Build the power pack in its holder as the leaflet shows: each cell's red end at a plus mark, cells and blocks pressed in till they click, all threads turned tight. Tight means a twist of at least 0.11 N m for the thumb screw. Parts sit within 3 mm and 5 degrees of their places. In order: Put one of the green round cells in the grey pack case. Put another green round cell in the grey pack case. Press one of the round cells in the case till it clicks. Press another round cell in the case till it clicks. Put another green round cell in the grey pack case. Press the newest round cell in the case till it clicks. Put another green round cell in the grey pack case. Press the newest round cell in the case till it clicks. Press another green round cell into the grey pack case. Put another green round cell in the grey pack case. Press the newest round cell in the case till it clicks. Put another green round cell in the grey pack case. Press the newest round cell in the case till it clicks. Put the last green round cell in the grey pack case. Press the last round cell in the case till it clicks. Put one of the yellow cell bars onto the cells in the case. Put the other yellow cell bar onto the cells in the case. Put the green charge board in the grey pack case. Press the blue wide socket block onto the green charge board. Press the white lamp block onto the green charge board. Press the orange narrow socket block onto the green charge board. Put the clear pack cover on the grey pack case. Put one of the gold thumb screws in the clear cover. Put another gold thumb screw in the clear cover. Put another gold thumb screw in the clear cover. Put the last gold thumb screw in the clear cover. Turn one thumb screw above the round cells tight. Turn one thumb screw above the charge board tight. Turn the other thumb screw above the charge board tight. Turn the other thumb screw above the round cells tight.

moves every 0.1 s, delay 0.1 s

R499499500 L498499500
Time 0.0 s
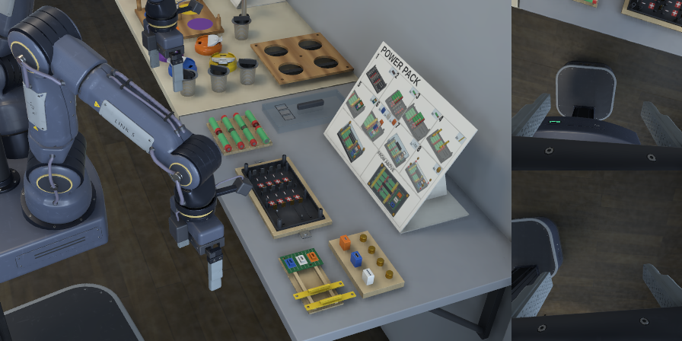C539 R479734473500600500551500414110e417643510 L454718605500600500551500414110e381644632

B503497498
B510489493
B520479485
B530469479
R502501500 L503501500 B537461474
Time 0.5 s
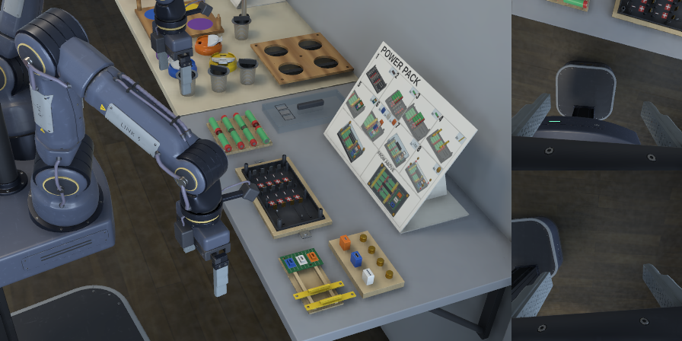C539 R483734468500600500549500413110e422643507 L461718600500600500549500413110e388644630

B541455471
B542454469
B540456471
B536462474
B529469479
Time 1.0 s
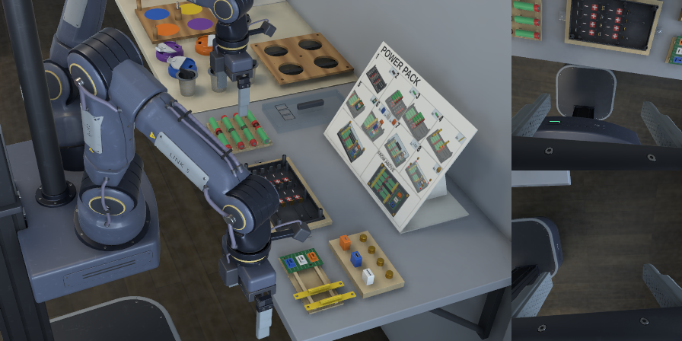C539 R502734447500600500540500408110e444643493 L494718581500600500540500408110e423644618

B521478485
B510489493
L497499501
hold
hold
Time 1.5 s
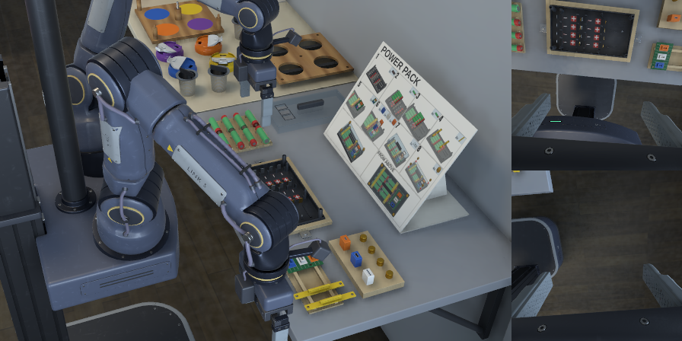C539 R507734439500600500536500407110e452643485 L504718574500600500536500407110e437644612

hold
hold
hold
hold
R502503508500500500460 L499504506500496500460
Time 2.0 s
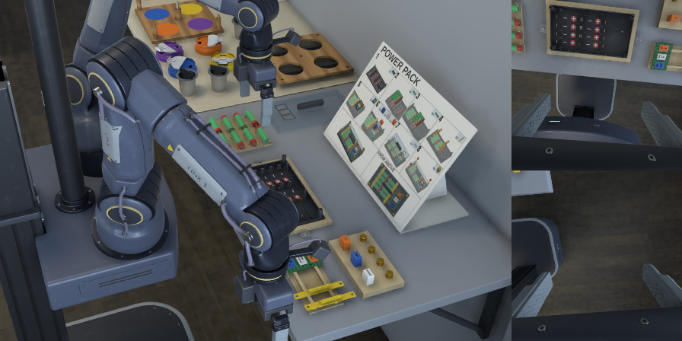C539 R507734439500600500536500407110e453643485 L504718573500600500536500407110e438644612

R507508517500500500460 L500510514500491500460
R513516532500500500460 L501519527500483500460
R517522543 L501526538500476500460
R521527551 L502533546500470500460
R522528554500500499460 L502536550500468499460
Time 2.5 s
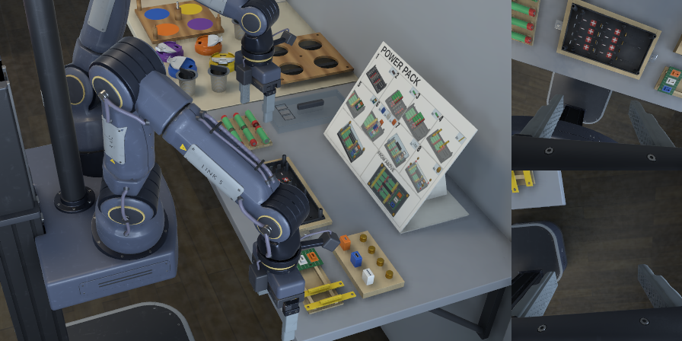C539 R514742453499600500536500407091e454643485 L505727586499600500561501421072e437644614

R522528553500501499460 L502537550500467499460
R522527552500501499460 L501536550500467500500
R522528553500500500467 L502537551500467500500
R522528553 L502537551500467499500
R522529553 L502537551500467499500
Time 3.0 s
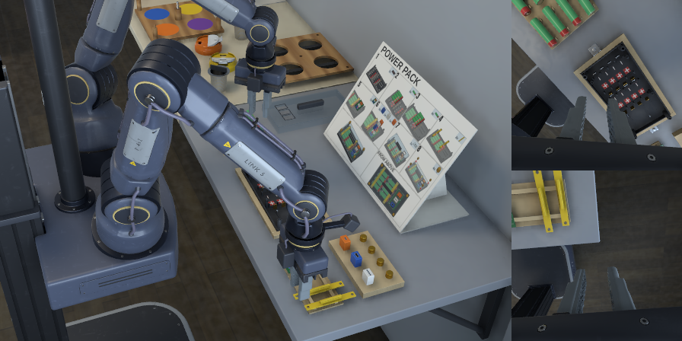C539 R528759483499600499536500407022e471646489 L508749614500600500597500474024e443647620

R521530551501501499500 L502536550500467500500
R520534547 L502538550501469500500
R517535541 L502539549501472500500
R512530530 L502540546500479499500
R507519518 L501538539500487499500
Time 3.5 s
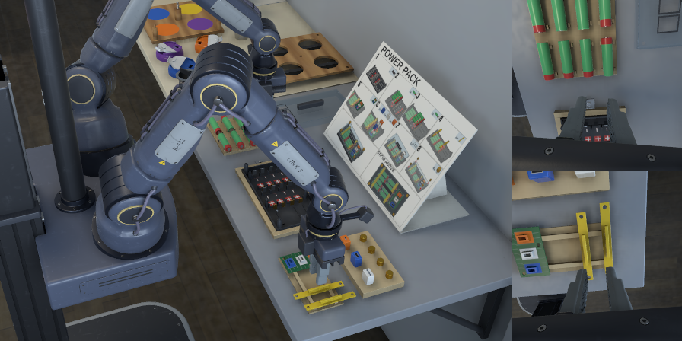C539 R538774504500600500535500406022e489652498 L510767637499600500597501523024e453653624

R502509508 L500530529500494499500
L500520518
L500509508501500500500
L499503502501500500500
hold
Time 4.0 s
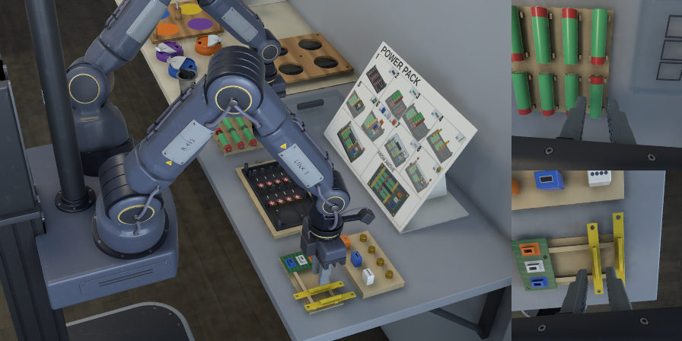C539 R539778507500600500535500406022e494655501 L511779648500600500595500531024e461662630

hold
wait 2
L499498500
R499498500
hold
hold
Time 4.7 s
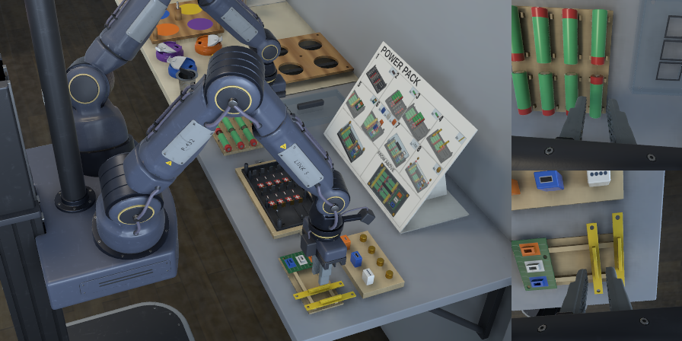C539 R539778507500600500535500406022e494655501 L511779648500600500595500531024e461662630

hold
L499509497500497500500
L500518495499495500500
L500523496
L500521498500498499475
L499514499
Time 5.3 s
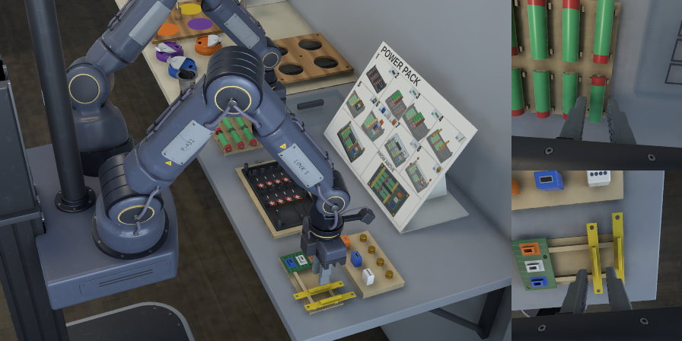C539 R539778507500600500535500406022e494655501 L511785647500600499594500535024e464665630

hold
hold
hold
hold
L498490500
L499479499500502500500
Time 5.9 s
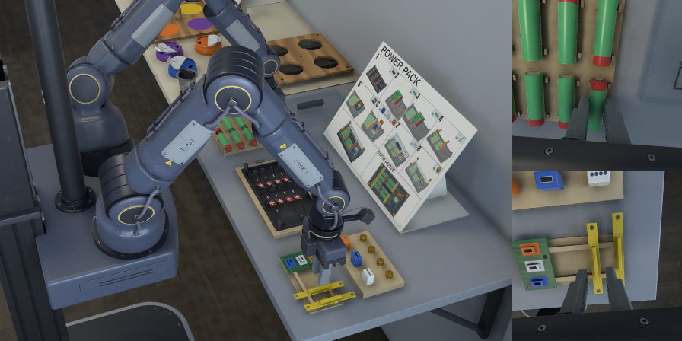C539 R539778507500600500535500406022e494655501 L511788647501600500593499536017e466667630

L501471495500511500500
L502471490500523500500
L505479484500536500500
L507489479500547500500
L508496477500552500500
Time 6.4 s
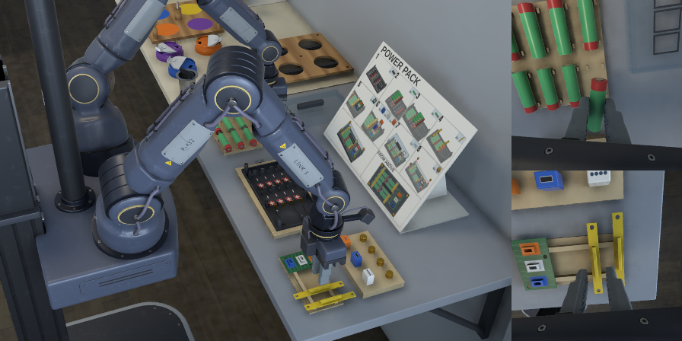C539 R539778507500600500535500406022e494655501 L512777643501600500600499506017e460660630

L507498476500553500500
L507499476500553500500
L507500476500553500500
L507500476500553500500
L507499475500554499500
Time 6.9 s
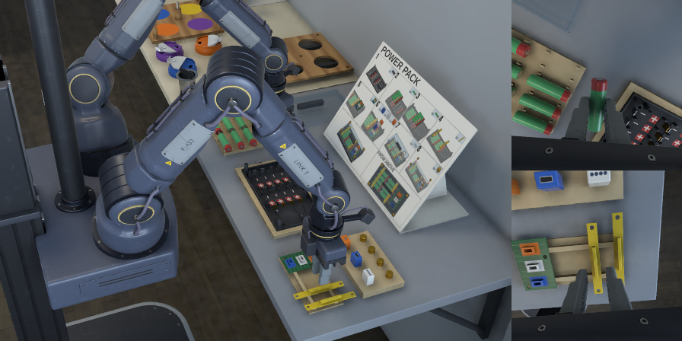C539 R539778507500600500535500406022e494655501 L516776630500600500563500422017e460662632

L507499476500552499500
L507499476500553500500
L508499476500553500500
L508499476500554500500e508513508
L507500476500553499500
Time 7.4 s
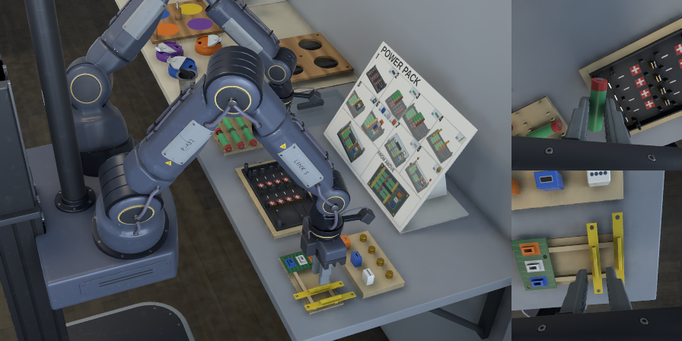C539 R539778507500600500535500406022e494655501 L520776617500600500471500404017e463666635

L507502477500551499500
L506508479500546500500
L504514484500537500500
L502519491500521499500
L500519497500508499500
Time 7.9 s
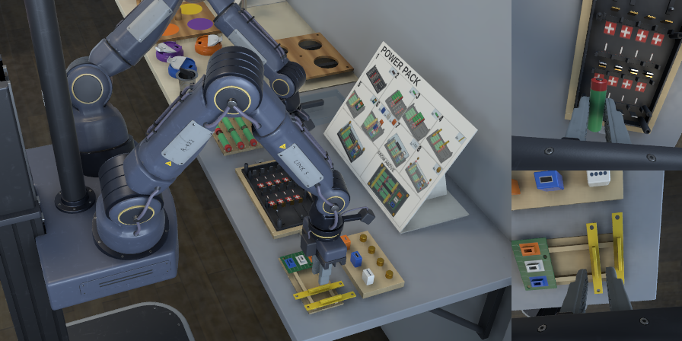C539 R539778507500600500535500406022e494655501 L524780606500600500407500462017e470674636

L499512500
hold
hold
hold
L499503500
L499507500
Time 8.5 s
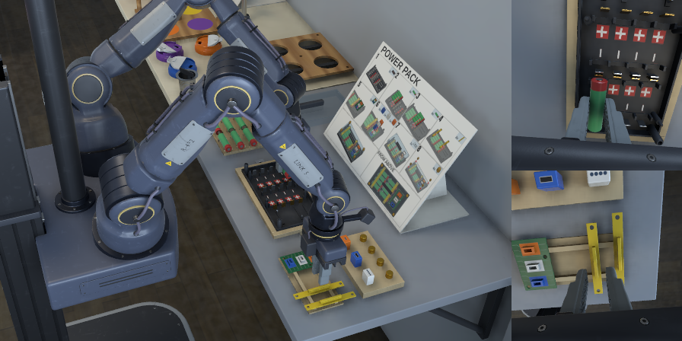C539 R539778507500600500535500406022e494655501 L524784605501600500406501465017e471676636

L499510500
L499510500
L499512500
L499511500
L498511500
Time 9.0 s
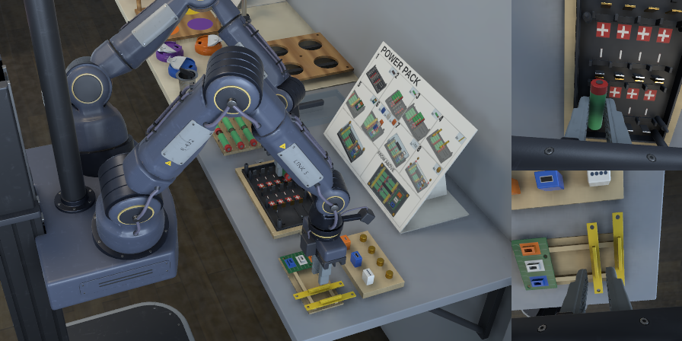C539 R539778507500600500535500406022e494655501 L524788606501600500406501465017e472678636

R500500500
hold
L498509500
hold
L498512500
L498514500
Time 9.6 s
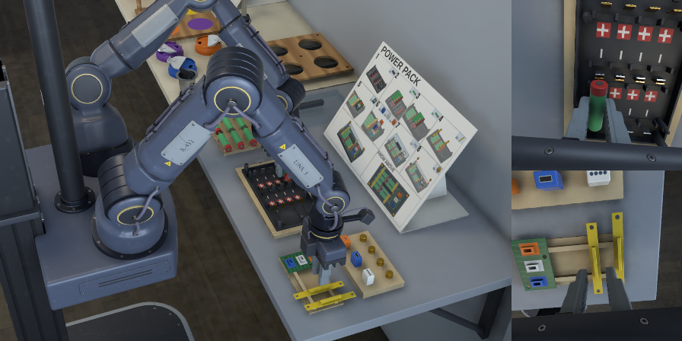C539 R539778507500600500535500406022e494655501 L524788606501600500406501465017e473678636

L498513500
hold
hold
L498503500
L498498500500500501510
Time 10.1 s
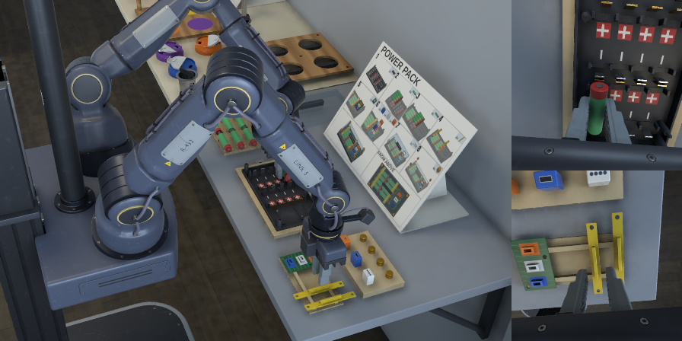C539 R539778507500600500535500406022e494655501 L524790605501600500406501465017e473679635

L498497500500500501508
hold
hold
L499497500
L499491501
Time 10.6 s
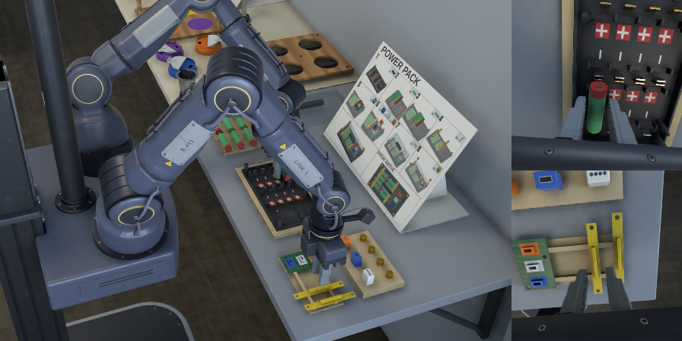C539 R539778507500600500535500406022e494655501 L524789605500600500406500465025e473678635

L499482502
L495473506
L491468513
L482477528
L474491543
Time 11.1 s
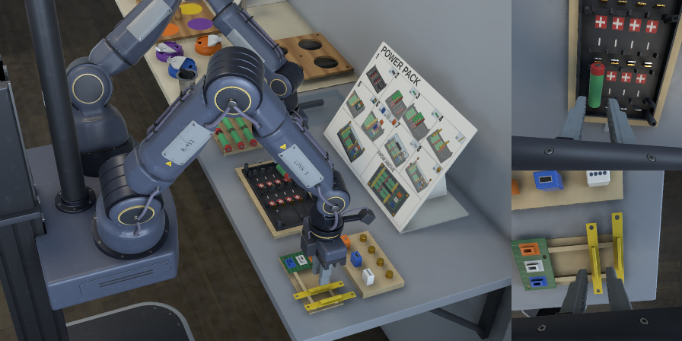C539 R539778507500600500535500406022e494655501 L522777609500600500406500465025e467672638

L469500552
L468502554
L469503551
L471502547
L477502535500500500500
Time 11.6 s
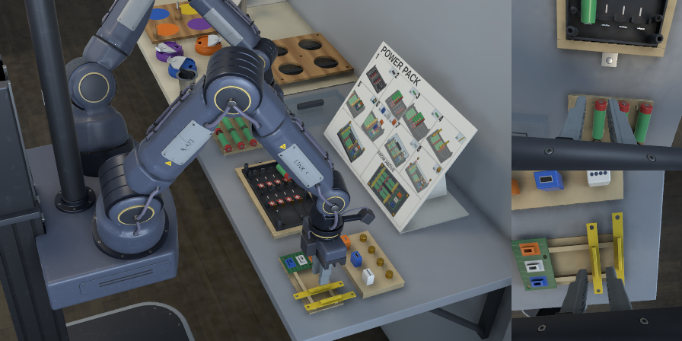C539 R539778507500600500535500406022e494655501 L507778636500600500406500465025e452667651

L485501523
L493500511
hold
hold
hold
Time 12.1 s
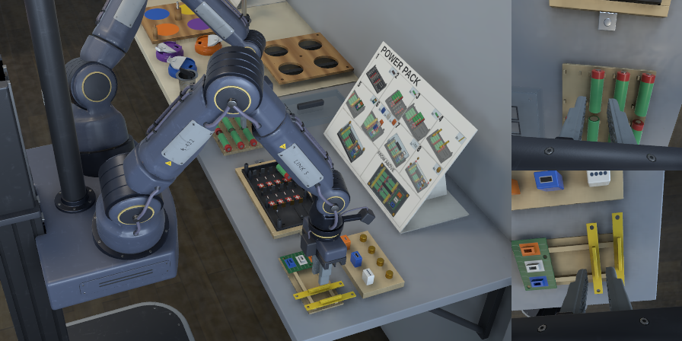C539 R539778507500600500535500406022e494655501 L502778644500600500406500465025e446666655

L499505500
L499511500
L499518499
L500520499
L500518499e510512506
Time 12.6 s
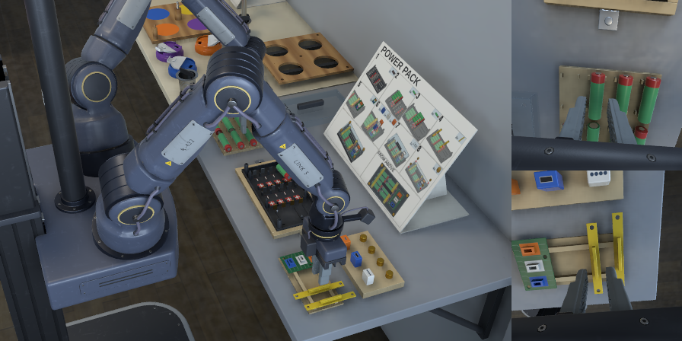C539 R539778507500600500535500406022e494655501 L502783644500600500406500465025e448668656

L500514499500500500475
L499508500
hold
hold
hold
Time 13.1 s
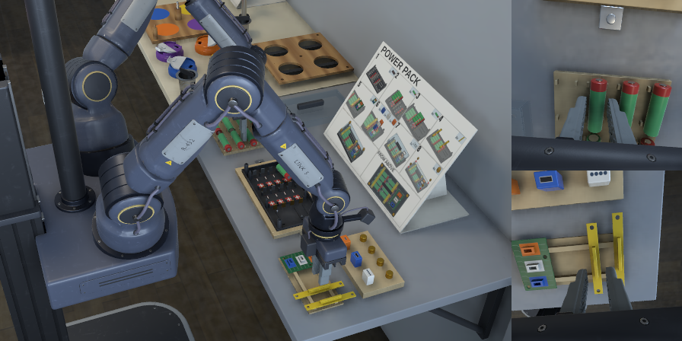C539 R539778507500600500535500406022e494655501 L502788644500600500406500465018e451672657

hold
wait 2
L499489499
L500478498500500499500
L504469489501500497500
L509470477502500494500
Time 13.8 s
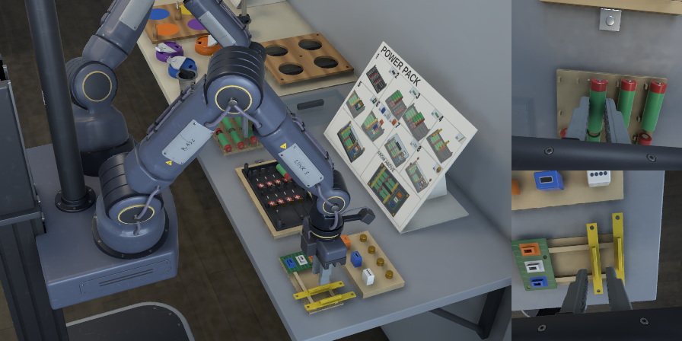C539 R539778507500600500535500406022e494655501 L503784644501600500406500465017e449669657

L518478458504500489500
L523491445506500486500
L527497436507500484500
L527499436506500484500
L521506446505500486500
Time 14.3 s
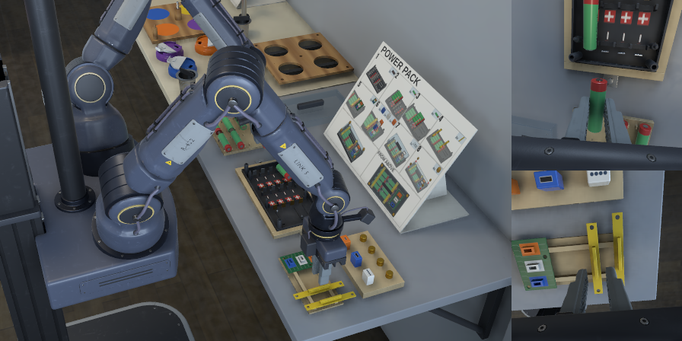C539 R539778507500600500535500406022e494655501 L512776622520598508408521466017e453660640

L516513459504500489500
L508520478502500494500e522509465
L502521493e518512482
L499514501e510508494
Le504503498
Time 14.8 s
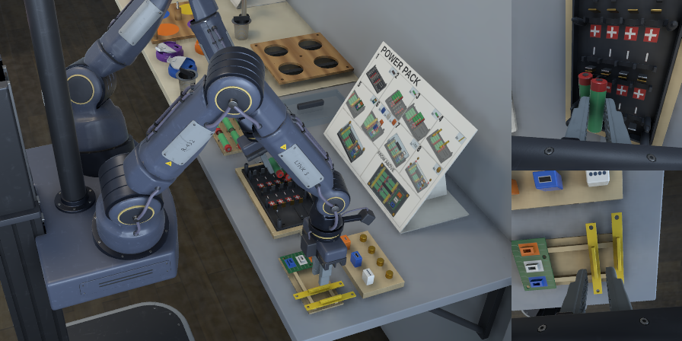C539 R539778507500600500535500406022e494655501 L519783604535593513413537468017e465661618

L499500500
hold
hold
hold
L500500500500499499500
L500503500
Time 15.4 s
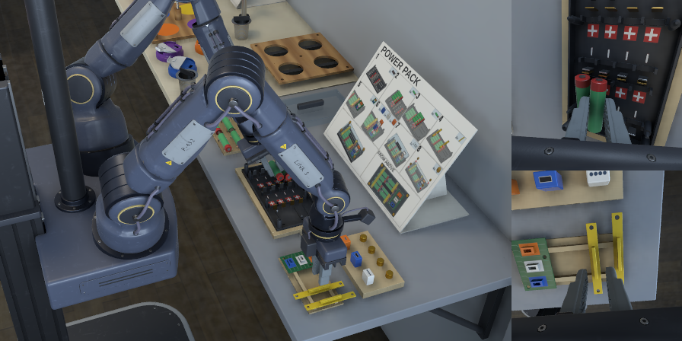C539 R539778507500600500535500406022e494655501 L519785604535593513413537468017e466662617

L499506500500500500500
L499507500
L499509500500500500510
L499509500500500501508
hold
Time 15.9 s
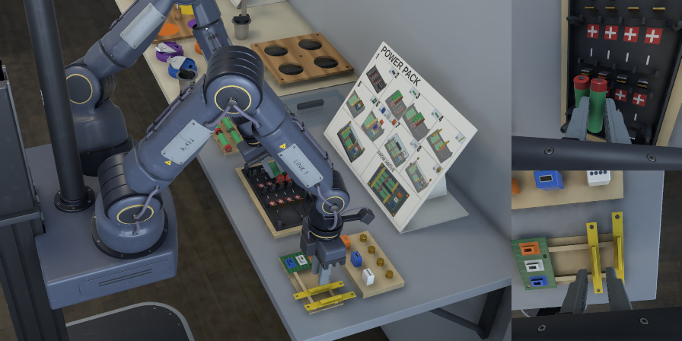C539 R539778507500600500535500406022e494655501 L519786603537592513414539467017e467663615

hold
hold
hold
L499507501
L498503500
L496500499499500504500
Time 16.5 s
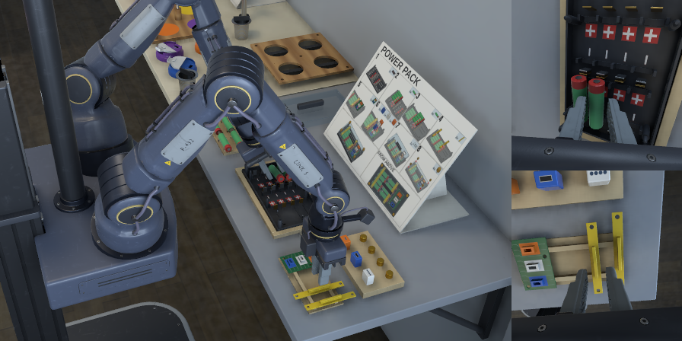C539 R539778507500600500535500406022e494655501 L519786603537592513414539467025e467663614

L494498499497500510500
L492496498494500516500
L491495498492500520500
L491495497491501520500
L492499497492501516500
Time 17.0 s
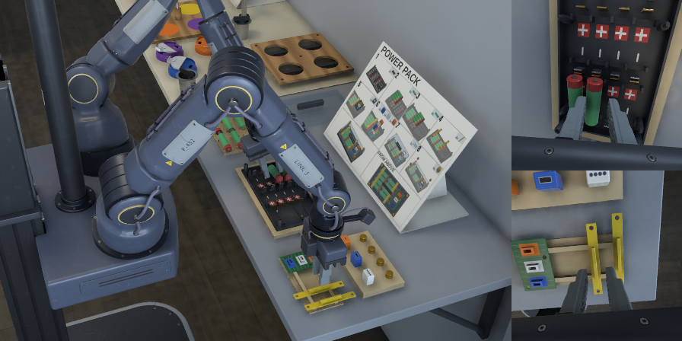C539 R539778507500600500535500406022e494655501 L517785603518598508408519465026e467666628

L494503498495501511500
L496508499498500506500
L496512499
L495512499
L494511498
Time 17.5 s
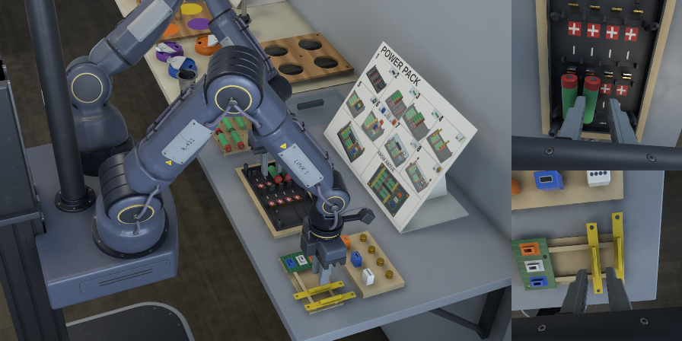C539 R539778507500600500535500406022e494655501 L516784602502600500407501464027e469672636

L494511498500501502500
hold
L494512498
L494514498
L494516498
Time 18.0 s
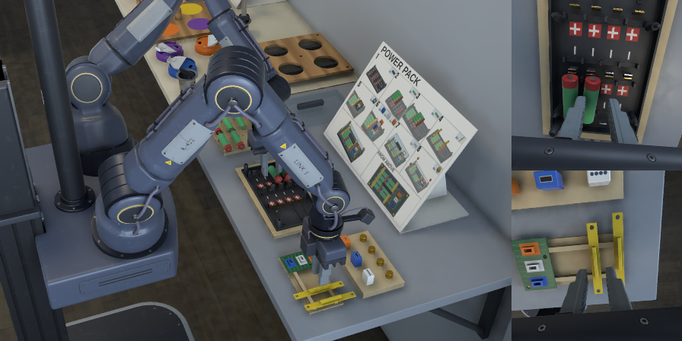C539 R539778507500600500535500406022e494655501 L516784602503600500407503464027e468672636

L493517498
hold
hold
hold
L493511498
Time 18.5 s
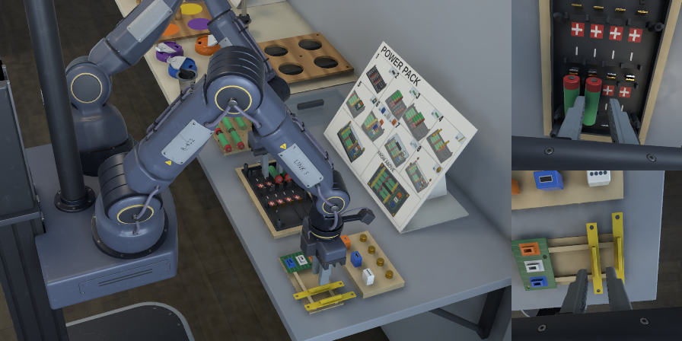C539 R539778507500600500535500406022e494655501 L517785602504600500407504464027e469672636

L494507498
L495503499
L496498499
L498491498
L502486496
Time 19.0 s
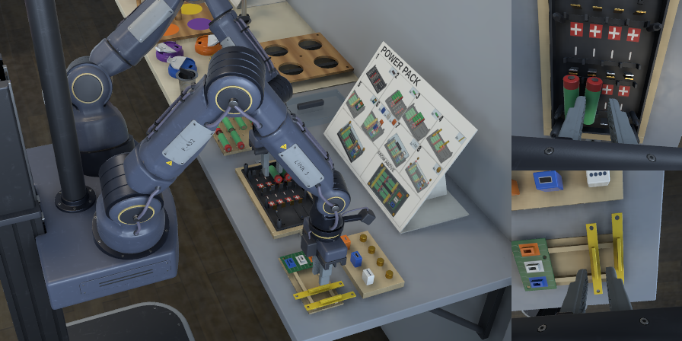C539 R539778507500600500535500406022e494655501 L516784602501600500407501464026e469672636

L509488493
L512494490
L509498491
hold
hold
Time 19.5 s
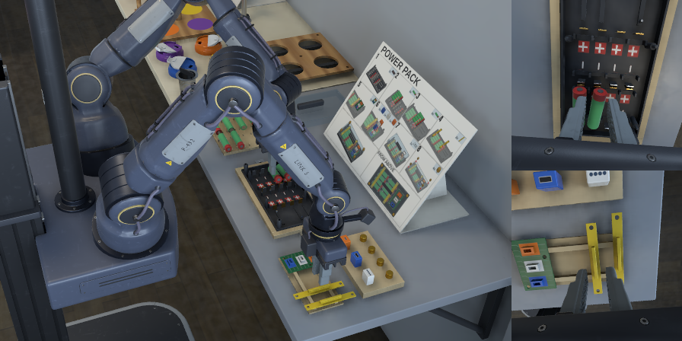C539 R539778507500600500535500406022e494655501 L520780598500600500406500465025e470673634

hold
hold
L499500501
hold
L499500501
L499500501
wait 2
L504500502500500500475
L509500504
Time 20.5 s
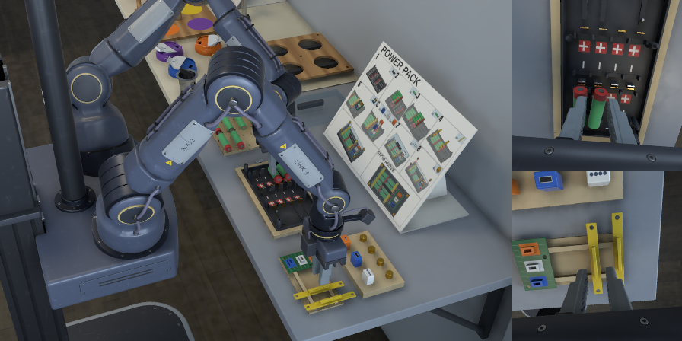C539 R539778507500600500535500406022e494655501 L521781599500600500406500465025e470673634

L512500505
L511500505
L506501503
hold
L499503500
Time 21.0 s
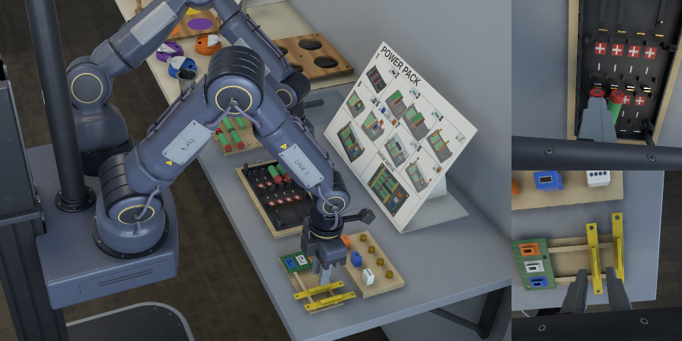C539 R539778507500600500535500406022e494655501 L526781601500600500406500465000e472675634

L499507500
L499508501
L498506501
L498506502
L498508502
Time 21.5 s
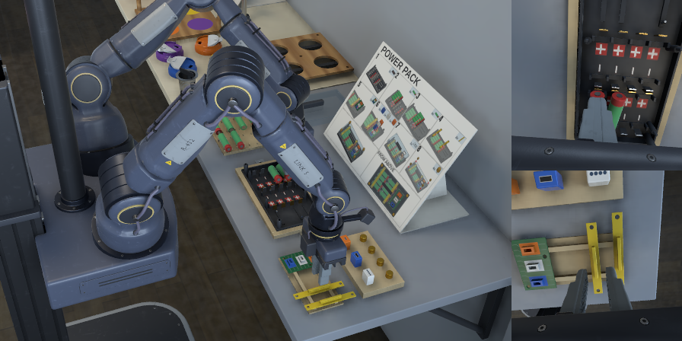C539 R539778507500600500535500406022e494655501 L526783600501600500406500465000e473676634

L497510503
L497511503
hold
hold
hold
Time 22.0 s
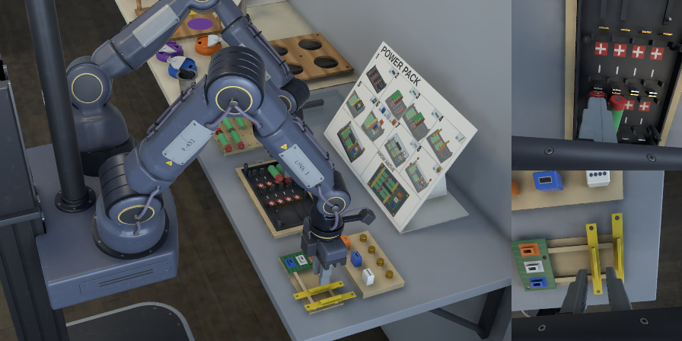C539 R539778507500600500535500406022e494655501 L526786601500600499406500465000e474678634

hold
L497498504
L496497508
L496498510
L495502510
L496505507
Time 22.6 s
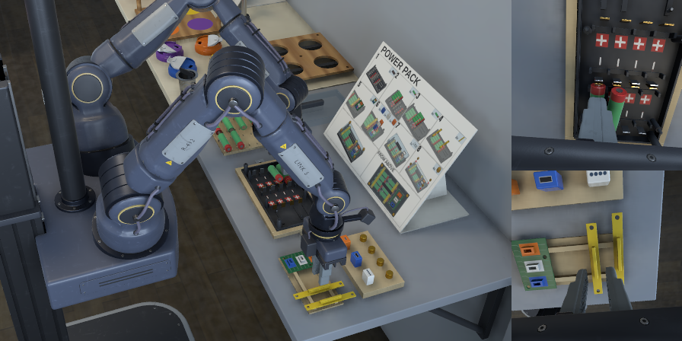C539 R539778507500600500535500406022e494655501 L525785604500600500406500465000e472677636

L498507503
hold
hold
hold
hold
L498499501
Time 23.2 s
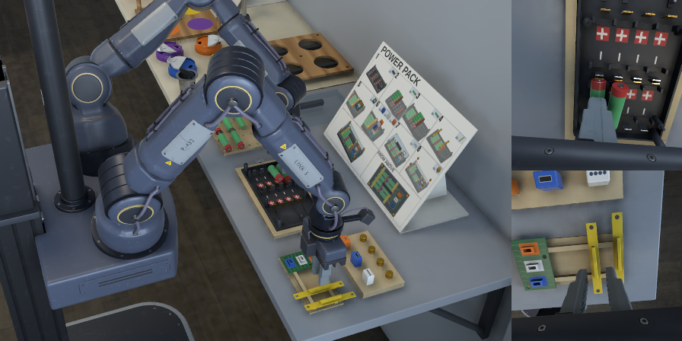C539 R539778507500600500535500406022e494655501 L524786605500600500406500465000e472677636

L498491500
L494485492
L490485485
L490493484
L492501487
